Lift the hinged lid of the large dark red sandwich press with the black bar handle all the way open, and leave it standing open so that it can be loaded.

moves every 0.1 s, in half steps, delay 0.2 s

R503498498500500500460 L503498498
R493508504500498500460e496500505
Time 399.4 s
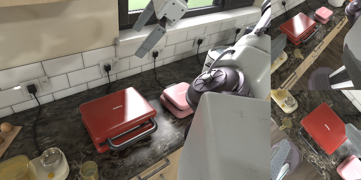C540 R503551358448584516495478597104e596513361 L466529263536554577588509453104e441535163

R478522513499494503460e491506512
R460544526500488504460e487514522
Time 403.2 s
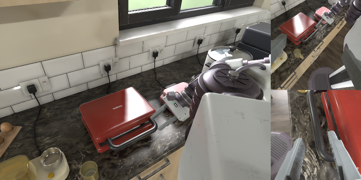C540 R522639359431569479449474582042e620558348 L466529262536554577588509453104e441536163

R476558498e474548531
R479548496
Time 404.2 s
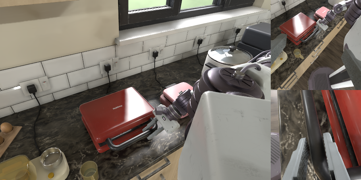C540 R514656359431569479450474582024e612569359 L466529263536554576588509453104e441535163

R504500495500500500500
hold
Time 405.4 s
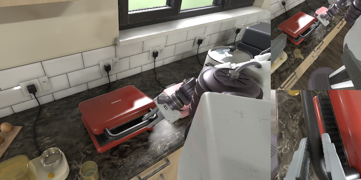C540 R512638362427566486451463579022e616560355 L466529262536554577588509453104e441535163

R465390558522500517500
R458394567522500517500
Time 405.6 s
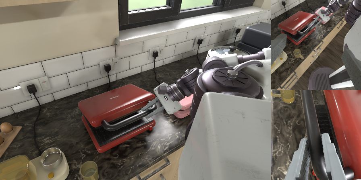C540 R510627365424564489452456576022e617555353 L466529262536553577588509453104e441535163

R454402576521500516500
R450408581521500516500
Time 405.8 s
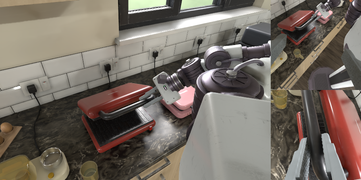C540 R507617370421561493454449573022e617551352 L467529262536553577588509453104e441535163

R447414587521500516500
R443420592521498516505e471506545
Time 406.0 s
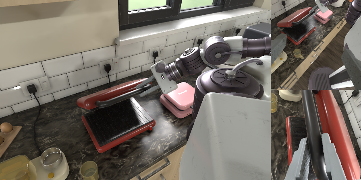C540 R503608376419558497456443570022e617548353 L467529262536553577588509453104e441535163

R440428596521498516500
R437434598520498514500
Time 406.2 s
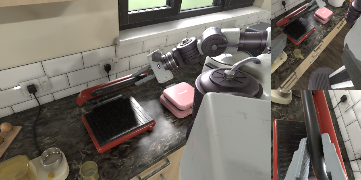C540 R498600384416554500459437566022e615547356 L466529262536553577588509453104e441535163

R439446597520500514500
R436452600520500514500
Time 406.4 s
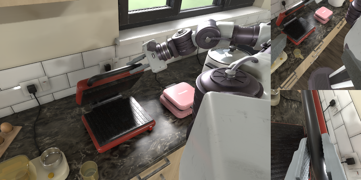C540 R493593393414550503462431561022e611547360 L466529262536554577588509453104e441535163

R435460599520498514500
R435466601520498514500
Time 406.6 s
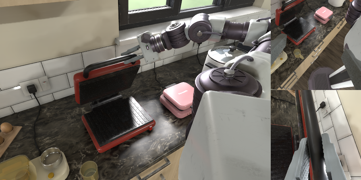C540 R487588402412546506465426557022e607547366 L466529263536554577588509453104e441535163

R436476600520498514500
R436484600521500511500e426524555
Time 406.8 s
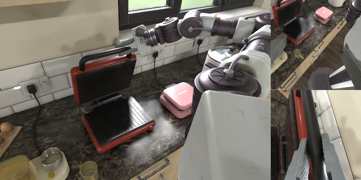C540 R481584412410542508468421553022e601548371 L466529263536554577588509453104e441535163

R442492590518500510500e431520548
R451498575517500509500e437520539
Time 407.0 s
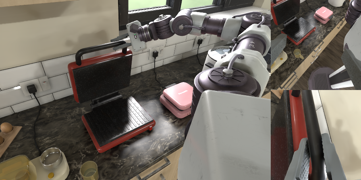C540 R474583422408538510471417548022e595549377 L466529263536554576588509453104e441535163

R464502556514498508500e446514530
R474502539510498506500e462510522
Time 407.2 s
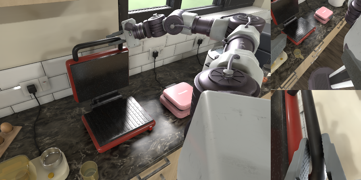C540 R469582431407535512474414544022e588552381 L466529263536554576588509453104e441535163

R486500520
hold
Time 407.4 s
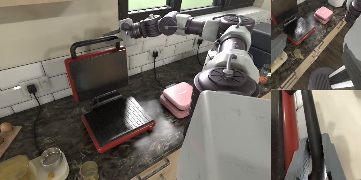C540 R465583437406532513476412540022e583553384 L466529263536554576588509453104e441535163

R501496495503500501500
R501494495
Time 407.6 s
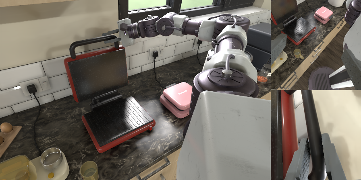C540 R464584439406531513476411539022e580554386 L466529263536554576588509453104e441536163

hold
hold
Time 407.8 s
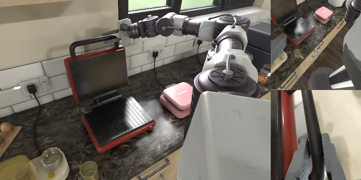C540 R464583438406531513476411539022e580554386 L466529263536554576588509453104e441536163

R501494495500500500514
R506494494500500500524
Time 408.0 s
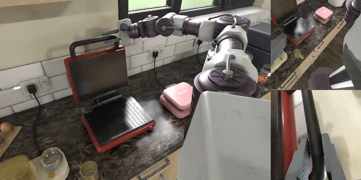C540 R464583439406531513476411539022e580554386 L466529263536554576588509453104e441536163

R517490493
R534492491502500499533
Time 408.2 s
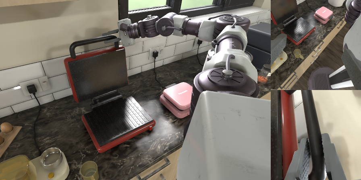C540 R464583439406531513476411539024e580554386 L466529263536554576588509453104e441536163

R561484489
R588478488500500500532
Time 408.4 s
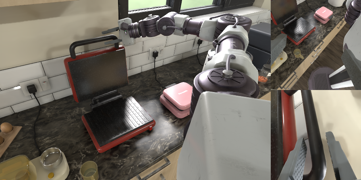C540 R465582438406531513476411539039e581553385 L466529262536554577588509453104e441536163

R605472485
R611470483500500500528e567486451
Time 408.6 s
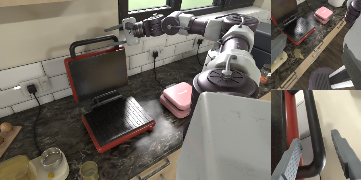C540 R471581437406531513476411538057e585553383 L466529263536554576588509453104e441535163

R601472482e560492453
R581476484
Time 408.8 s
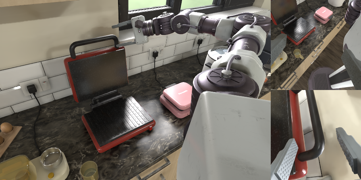C540 R482579436406531513476411539075e592551379 L466529263536554576588509453104e441535163

R547486489500498500500
hold
